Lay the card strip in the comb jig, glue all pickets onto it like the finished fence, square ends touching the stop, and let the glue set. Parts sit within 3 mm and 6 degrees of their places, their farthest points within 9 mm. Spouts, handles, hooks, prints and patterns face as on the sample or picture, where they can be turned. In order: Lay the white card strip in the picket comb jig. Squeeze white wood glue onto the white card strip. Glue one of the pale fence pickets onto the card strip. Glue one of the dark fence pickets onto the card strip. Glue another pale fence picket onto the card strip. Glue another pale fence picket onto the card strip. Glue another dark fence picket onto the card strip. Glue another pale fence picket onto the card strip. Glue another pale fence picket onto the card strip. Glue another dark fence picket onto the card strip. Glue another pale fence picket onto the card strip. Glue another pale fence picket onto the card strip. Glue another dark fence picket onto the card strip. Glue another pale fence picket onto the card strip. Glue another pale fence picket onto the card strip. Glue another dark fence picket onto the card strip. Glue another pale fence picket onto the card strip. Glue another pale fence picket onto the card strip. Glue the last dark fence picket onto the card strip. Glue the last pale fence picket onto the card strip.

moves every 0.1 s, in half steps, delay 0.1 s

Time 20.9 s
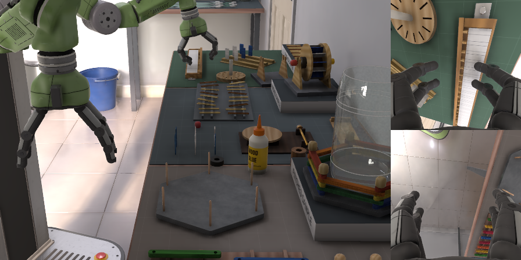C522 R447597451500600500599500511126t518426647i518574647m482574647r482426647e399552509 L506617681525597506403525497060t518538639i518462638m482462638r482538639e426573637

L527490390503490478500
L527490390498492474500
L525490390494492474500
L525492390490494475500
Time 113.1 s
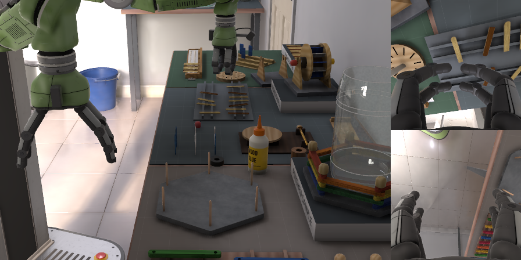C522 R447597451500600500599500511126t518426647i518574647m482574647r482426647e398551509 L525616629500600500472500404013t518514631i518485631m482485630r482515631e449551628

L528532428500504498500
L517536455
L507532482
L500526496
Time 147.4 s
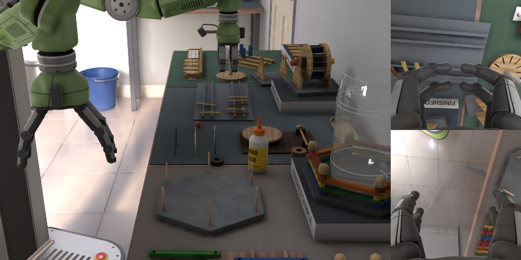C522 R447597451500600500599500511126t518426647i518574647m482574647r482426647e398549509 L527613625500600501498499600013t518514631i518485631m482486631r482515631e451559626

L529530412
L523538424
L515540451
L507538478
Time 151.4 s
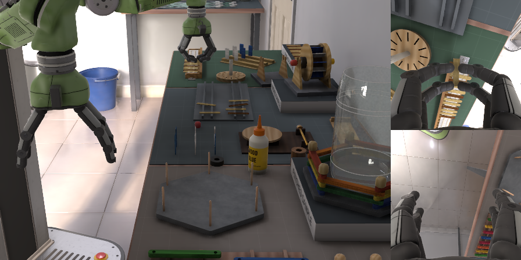C522 R447597451500600500599500511126t518426647i518574647m482574647r482426647e398549509 L500614670500600499408500461005t518511631i518490631m482490631r482511631e431557639

Re502504498 L483498611502400500500e523484543
L487500611502400502500e529484548
L489500611502406500500
L491500611502414500500
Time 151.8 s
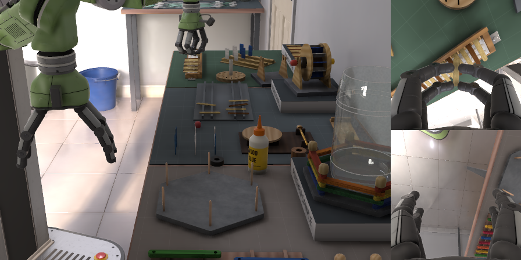C522 R447597451500600500599500511126t518426647i518574647m482574647r482426647e398550509 L497614694500600499456499410005t518511631i518490631m482490631r482511631e436554649

L491506607502432500500
L492510599502456500500
L493516577502478500500
L497518548
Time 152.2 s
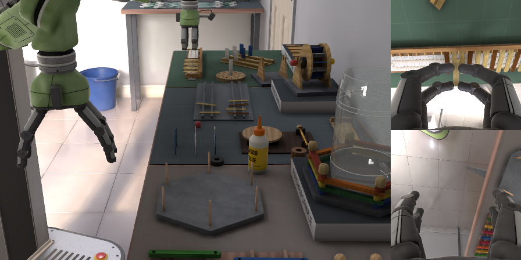C522 R447597451500600500599500511126t518426647i518574647m482574647r482426647e398550509 L495616715500600499498499400005t518511631i518490631m482490631r482511631e442550661

L499516522
hold
hold
hold
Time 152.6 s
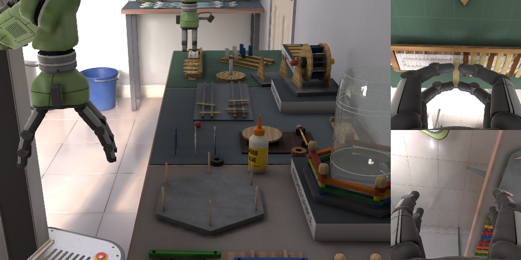C522 R447597451500600500599500511126t518426647i518574647m482574647r482426647e398550509 L495619720500600499499499400005t518511631i518490631m482490631r482511631e443551663

hold
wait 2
L498498498
hold
hold
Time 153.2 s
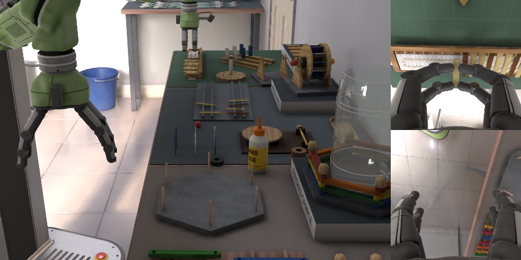C522 R447597451500600500599500511126t518426647i518574647m482574647r482426647e398550509 L495619719500600500499500400005t518511631i518490631m482490631r482511631e443551663

L498498498
Lt500498499i500504498m500506496r500493496
L500502498
L500514500500498500500
L502528500
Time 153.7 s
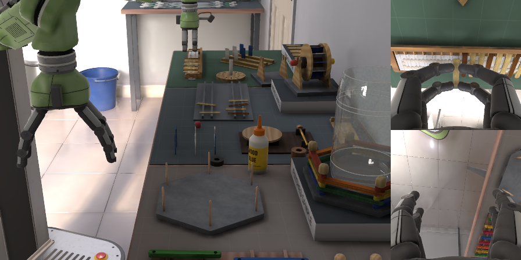C522 R447597451500600500599500511126t518426647i518574647m482574647r482426647e398550509 L495620719500600500499500400005t518511631i518490631m482490631r482511631e443551663

L500530500
L502522500
L502510498
L506504498
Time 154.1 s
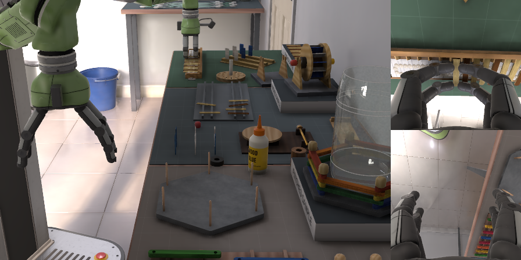C522 R447597451500600500599500511126t518426647i518574647m482574647r482426647e398550509 L496625719500600500500500400005t518511631i518490631m482490631r482511631e444553663

hold
hold
hold
Li500503499m500505497r500495497
Lt500499500i500501500m500502499r500498499
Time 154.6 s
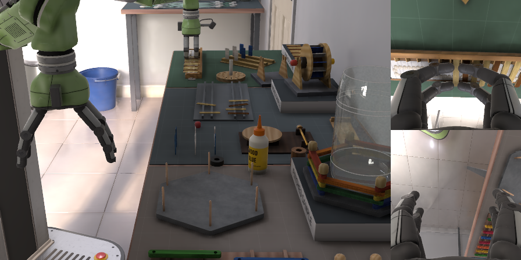C522 R447597451500600500599500511126t518426647i518574647m482574647r482426647e398550509 L496625719500600500500500400005t518511631i518489631m482489631r482511631e444553663

Lt500501500i500499500m500499500r500501500
Lt500502500r500502500
Lt500503500i500497500m500498500r500503500
Lt500504500m500497500r500504500
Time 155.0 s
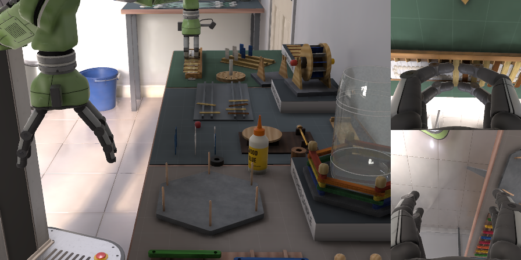C522 R447597451500600500599500511126t518426647i518574647m482574647r482426647e398550509 L496625719500600500500500400006t518511630i518489630m482489631r482511630e444553663

Li500496501m500497500
Lt500503501i500496501r500503501
L500498500
L500488500
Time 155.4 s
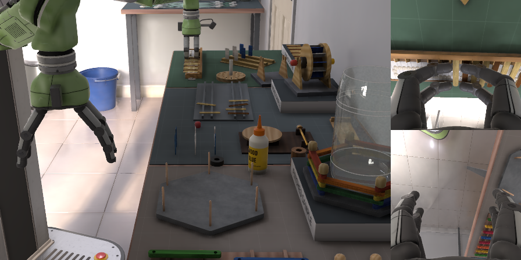C522 R447597451500600500599500511126t518426647i518574647m482574647r482426647e398550509 L496625719500600500500500400013t518515630i518486631m482486631r482515630e444553663

L498478494
L499464476500502500500t500499500
L501456452500506500500i500501500r500499500
L503460424500522500500
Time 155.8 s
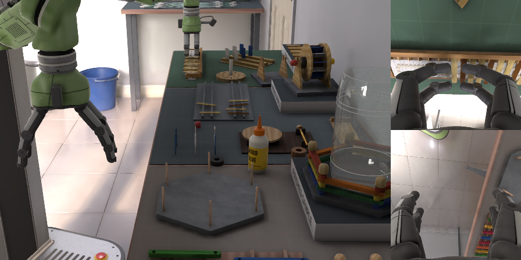C522 R447597451500600500599500511126t518426647i518574647m482574647r482426647e398550509 L497620716500600500499500400015t518515631i518484631m482486631r482516631e442551660

L502470404500542500500e472512440
L503482394500564500500e470518438
L503490392498578500500e470518442
L503494392498588500500e471514448
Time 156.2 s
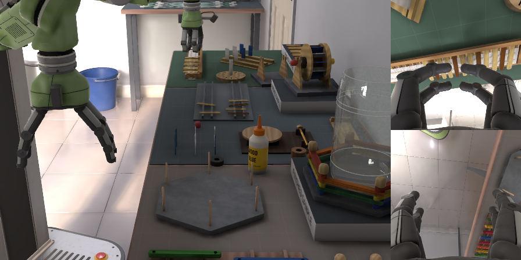C522 R447597451500600500599500511126t518426647i518574647m482574647r482426647e398550509 L498615696500600501465501406013t518515631i518485631m482486631r482515631e436554647

L505498389498592500500e473514452
L509498391498592500500e477512457
L513500391498592502500e484512465
L519498393498592502500
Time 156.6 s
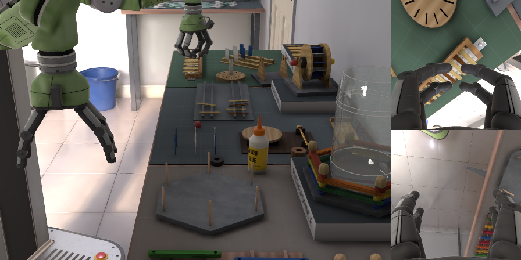C522 R447597451500600500599500511126t518426647i518574647m482574647r482426647e398550509 L500614674501600501416501446013t518515631i518485631m482486631r482515631e430557637

L523500392498592500500
L527498394498592500500
L530500396498592500500
L536498400498592500500
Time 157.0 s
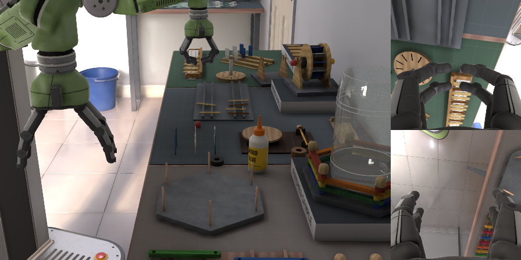C522 R447597451500600500599500511126t518426647i518574647m482574647r482426647e398550509 L504614655500600501400500500013t518515631i518485631m482486631r482515631e430558633

L540498399498590500500
L544498403498590500500
L546498405498590500500
L550500407498590500500
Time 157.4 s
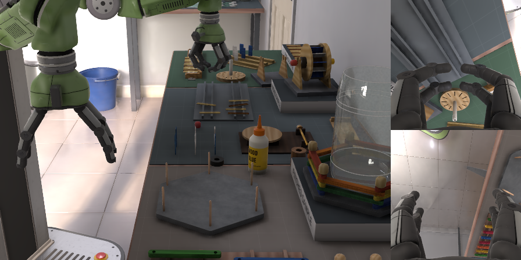C522 R447597451500600500599500511126t518426647i518574647m482574647r482426647e398550509 L514614631500600500426499567013t518515631i518485631m482486631r482515631e438559628

L552502407500588500500
L552506407500578498500
L550512409498564498500
L547526417498542500500
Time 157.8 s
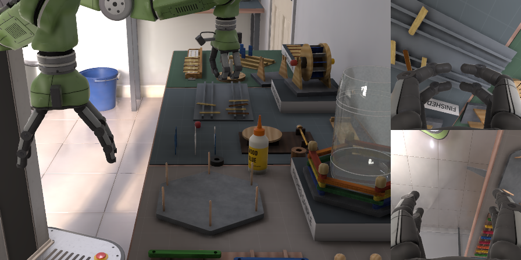C522 R447597451500600500599500511126t518426647i518574647m482574647r482426647e398550509 L525615611500600501477499597013t518515631i518485631m482486631r482515631e450558621

L540536429498524500500
L525540454
L511538479
L502532498
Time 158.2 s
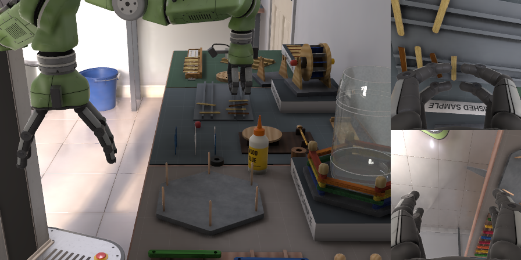C522 R447597451500600500599500511126t518426647i518574647m482574647r482426647e398550509 L532622598499600500493499600013t518515631i518485631m482486631r482515631e458558617

L498520502
L498508504500500498500
L498504502500500498500
hold
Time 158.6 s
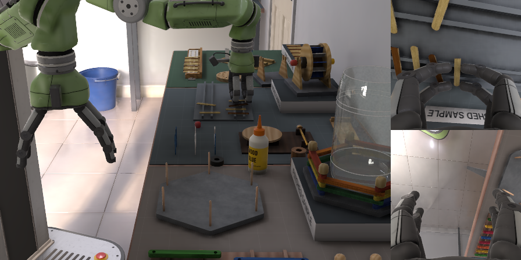C522 R447597451500600500599500511126t518426647i518574647m482574647r482426647e398550509 L532626598499600500493500600013t518515631i518485631m482486631r482515631e457559617

hold
hold
Lt500499500i500502500m500502500r500498500
Lt500495500i500505500m500506500r500495500
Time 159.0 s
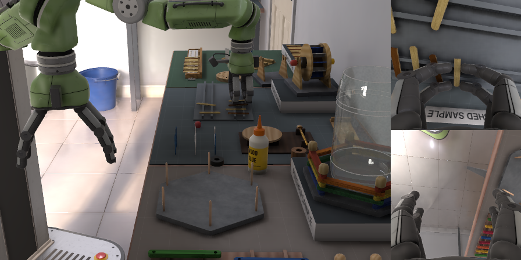C522 R447597451500600500599500511126t518426647i518574647m482574647r482426647e398550509 L532626598500600500492500600013t518515631i518486631m482486631r482515631e457559617

Li500505500r500495500
Lt500496500i500505500m500506500r500495500
Lt500501500i500501500m500501499r500499499
L498500502t500499498i500504497m500504497r500496497
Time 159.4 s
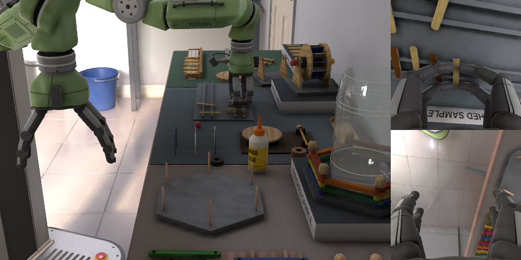C522 R447597451500600500599500511126t518426647i518574647m482574647r482426647e398550509 L532626598500600500492500600005t518511631i518490631m482490632r482511632e457559617

Lt500497497i500505496m500506496r500494496
L498490502
L498478504
Re502498498 L489464519500498500500e490502507
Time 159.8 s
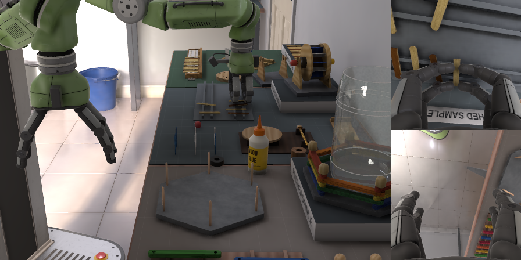C522 R447597451500600500599500511126t518426647i518574647m482574647r482426647e398550509 L532625598500600500492500600005t518511630i518490631m482490631r482511631e457559617

L476454540500494500500
L462456562500480500500
L451466583500464500500
L446480594500442502500
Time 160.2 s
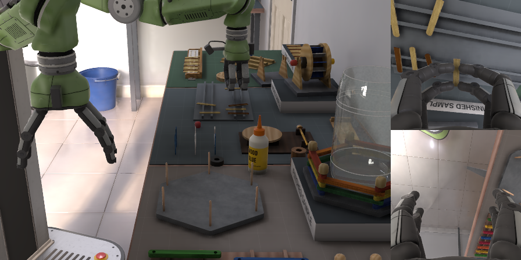C522 R447597451500600500599500511126t518426647i518574647m482574647r482426647e398550509 L527617607500600500483500599005t518511630i518490630m482490631r482511631e449560622

L444488598500426502500
L444494600500414502500
L444496600500410500500
L446498600500410500500
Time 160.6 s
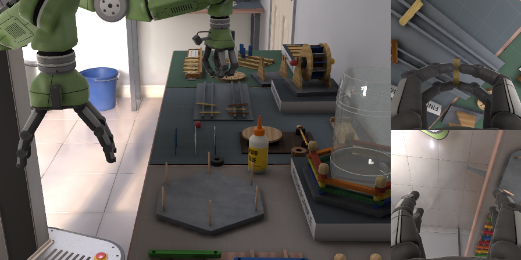C522 R447597451500600500599500511126t518426647i518574647m482574647r482426647e398550509 L516615628500600499435501576005t518511630i518490630m482490631r482511631e437560629

L450498601502410502500
L454500603502410502500
L458500605500410502500
L463500607500410500500
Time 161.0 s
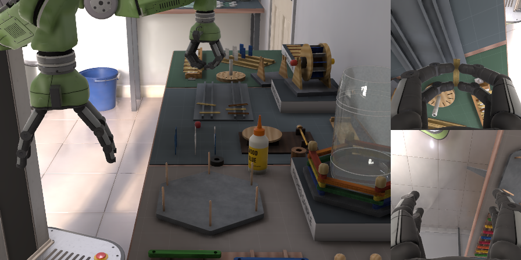C522 R447597451500600500599500511126t518426647i518574647m482574647r482426647e398550509 L506614648500600500402500521005t518511630i518490630m482490631r482511631e430558633

L469498606502410500500
L473498608502410500500
L477498608502412500500
L479498610502412502500
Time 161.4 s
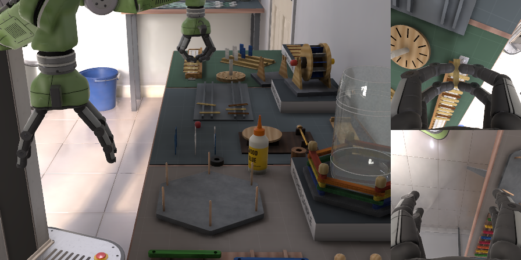C522 R447597451500600500599500511126t518426647i518574647m482574647r482426647e398550509 L500614671501600499409500457005t518511630i518490630m482490631r482511631e431556638

L485498611500410502500
L489498611500410500500
L491500611502412500500
L491502611504420500500
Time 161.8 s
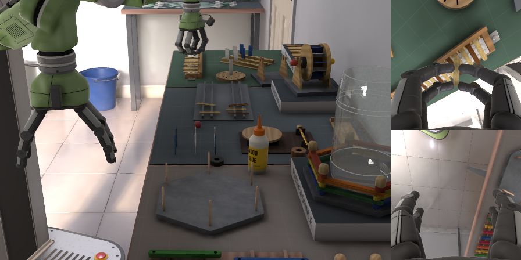C522 R447597451500600500599500511126t518426647i518574647m482574647r482426647e398550509 L497614694500600499453499412005t518511630i518490630m482490631r482511631e437552649

L493502611502430500500
L492506605502450500500
L494512595502472500500
L494518566502488500500
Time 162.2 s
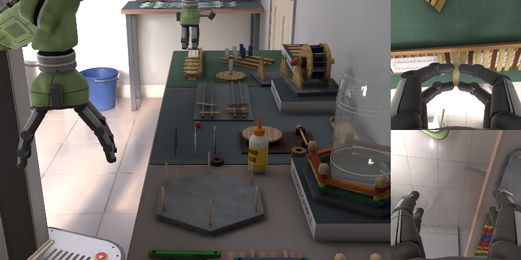C522 R447597451500600500599500511126t518426647i518574647m482574647r482426647e398550509 L495616716500600499496499400005t518511630i518490630m482490631r482511631e443548662

L498518538
L499512514
hold
hold
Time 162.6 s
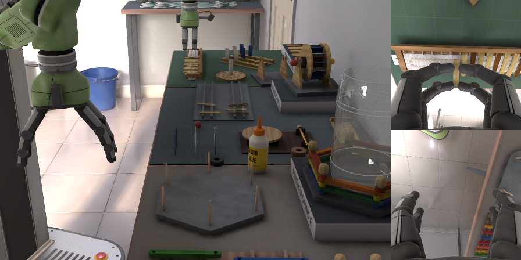C522 R447597451500600500599500511126t518426647i518574647m482574647r482426647e398550509 L495619724499600499499499400005t518511630i518490630m482490631r482511631e444548666

L500498498502500498500
hold
hold
L500514500e504494504
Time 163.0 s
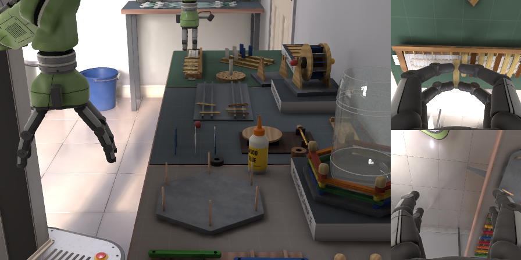C522 R447597451500600500599500511126t518426647i518574647m482574647r482426647e398550509 L495619723500600500499500400005t518511630i518490630m482490631r482511631e444549666

L502528502
L504530502500498500500
L504522500
L504510500
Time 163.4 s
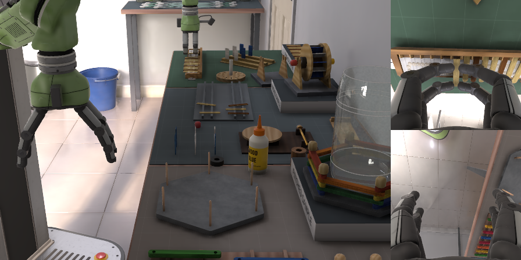C522 R447597451500600500599500511126t518426647i518574647m482574647r482426647e398549509 L496624724500600500500500400005t518511630i518490630m482490631r482511631e445549667

L504504498
Lt500498499r500493496
hold
hold
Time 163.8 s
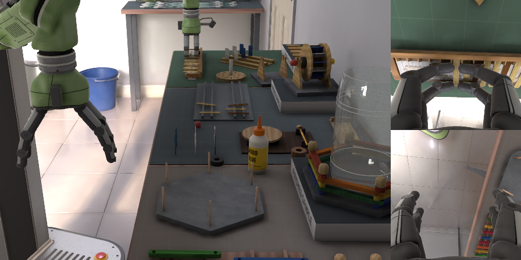C522 R447597451500600500599500511126t518426647i518574647m482574647r482426647e398549509 L496625724500600500500500400005t518511630i518490630m482490631r482511631e446549667

Li500504498m500505497r500495497
Lt500499500i500501499m500502499r500498499
Lt500501500i500499500m500499500r500501500
Lt500502500m500498500
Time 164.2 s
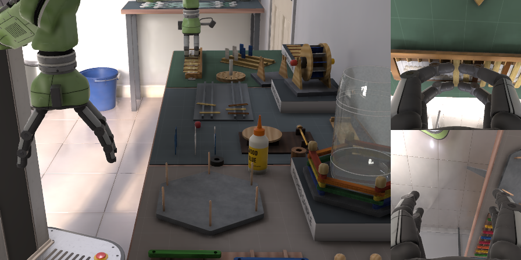C522 R447597451500600500599500511126t518426647i518574647m482574647r482426647e399549509 L496625724500600500500500400006t518511630i518489630m482490631r482511631e446549667

Lt500503500i500498500m500497500r500503500
Lt500503500i500497500m500497500r500503500
Lt500503501
Li500497501
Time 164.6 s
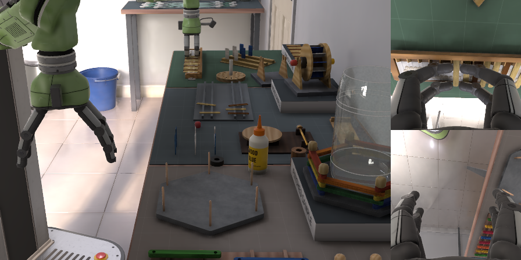C522 R447597451500600500599500511126t518426647i518574647m482574647r482426647e398549509 L497625724500600500500500400011t518514630i518487630m482486631r482514631e446549667

Lt500502501
L500490498
L500478494i500498501
L501464476500502500500t500499500
L499456450500508500500m500499500
